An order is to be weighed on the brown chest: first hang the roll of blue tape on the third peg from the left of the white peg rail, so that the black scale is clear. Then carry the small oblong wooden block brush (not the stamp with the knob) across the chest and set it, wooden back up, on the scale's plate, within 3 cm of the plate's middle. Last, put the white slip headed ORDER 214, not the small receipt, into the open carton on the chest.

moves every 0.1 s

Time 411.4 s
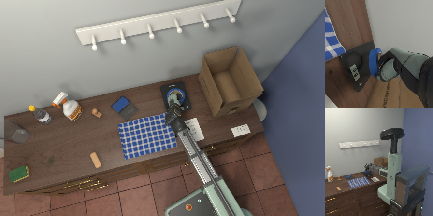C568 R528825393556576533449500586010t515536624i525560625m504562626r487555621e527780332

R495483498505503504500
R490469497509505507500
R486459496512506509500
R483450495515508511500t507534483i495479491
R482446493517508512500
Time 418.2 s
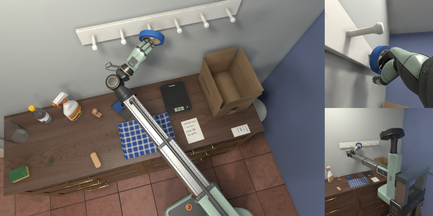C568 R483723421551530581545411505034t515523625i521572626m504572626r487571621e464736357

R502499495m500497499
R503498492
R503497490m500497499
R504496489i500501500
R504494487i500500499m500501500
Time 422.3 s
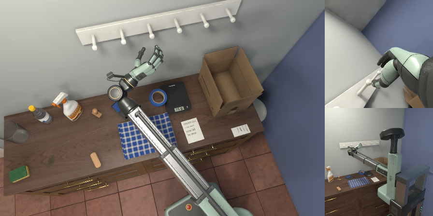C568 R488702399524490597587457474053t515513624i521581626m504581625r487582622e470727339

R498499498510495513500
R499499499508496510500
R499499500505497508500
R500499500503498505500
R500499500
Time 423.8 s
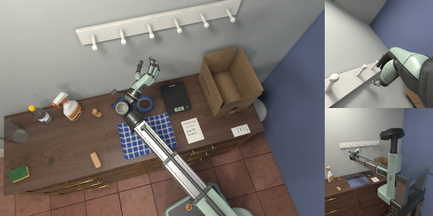C568 R484720395506498600583445494037t515520624i521572626m504572625r487572622e476740329

R494538492487492481500t500500501i500499500m500499500
R494538492487492481500t500501500i500499500
R493538492487492481500t500506499i500496499m500498500
R493538492487493481500t500501500i500501500m500501500
R493538492486492481500i500502500m500501500
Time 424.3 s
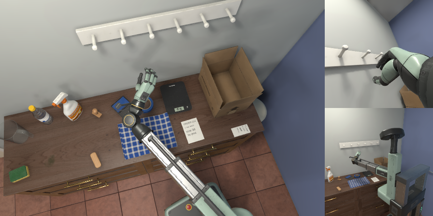C568 R480738391497517598563424515031t515524624i521570625m504571625r487572622e483752319

R494538492486492481500
R494538492487492482500
R493538493487493482500
R492538493487493482500
R492538493487492481500
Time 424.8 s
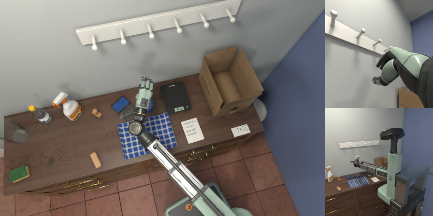C568 R476755387494538592537415537034t515522624i521571625m504572625r487572622e489760312

R493539493487492481500
R494538494487492481500
R494538495487493481500
R494539495486493481500
R495539496486492482500
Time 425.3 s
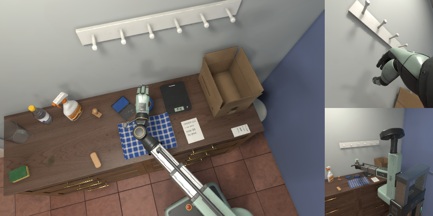C568 R474774384498556583507418556034t515522624i521571625m504572625r487572622e493766309

R496539496487492482500
R497539497487492482500
R496540498487493481500
R497540500487493481500
R498540500487492481500
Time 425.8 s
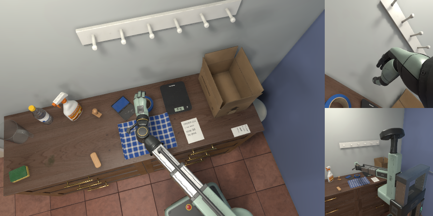C568 R472792383508570571478432570034t515522624i521571625m504572625r487572622e495771309

R500540501486492481500
R500540502486492481500
R501540504487493481500
R502541505487493481500
R504541506487493481500
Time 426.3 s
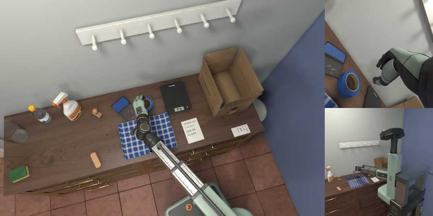C568 R473810383522579558453457577034t515522624i521571625m504572625r487572622e494777314

R506541507486492481500
R507539508487492481500
R508538510487492482500
R509536511488493483500
R509533511488494484500
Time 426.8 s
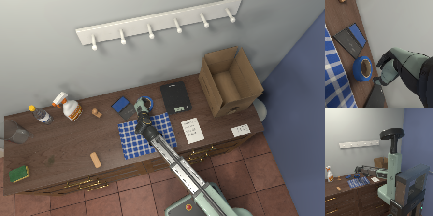C568 R477828387538580546437487576034t515522624i521571625m504572625r487572622e493784324

R508525509491495487500
R506517507493496491500
R505509504497498495500
hold
hold
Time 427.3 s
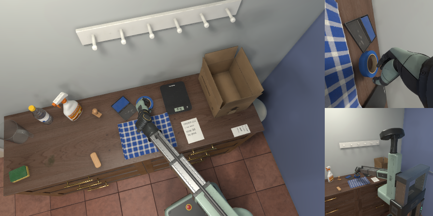C568 R479834389546579542433500574034t515522624i521571625m504572625r487572622e492787330

hold
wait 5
R500506501
R500512501
R501519502
R501520502
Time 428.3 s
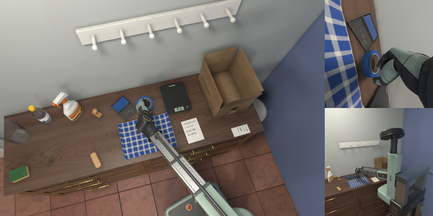C568 R479838389545579542433500574034t515522624i521572625m504572625r487572622e492790330

R502520502
R502519502
R502518501
R502514502
R501509501
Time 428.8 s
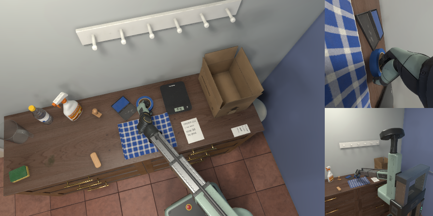C568 R480846390546579542433500574034t515522624i521571625m504572625r487572622e492797331

hold
hold
Rt500502500i500499500m500499500r500498500
Rt500505500i500496500m500495500r500495500
Rt500505500r500495500
Rt500505500i500496500m500495500r500495500
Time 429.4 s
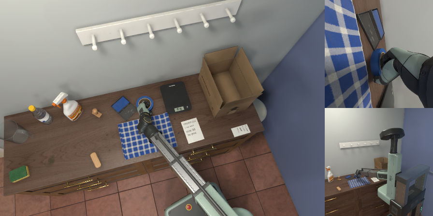C568 R480847390545579542433499574027t515526624i521569625m504568625r487568622e492798331

Rt500504500i500496500m500495500r500495500
Rt500504500i500496500m500495500r500495500
Rt500504500i500496500m500495500r500495500
Rt500504500i500496500m500495500r500495500
Rt500499500i500496500m500495500r500500499
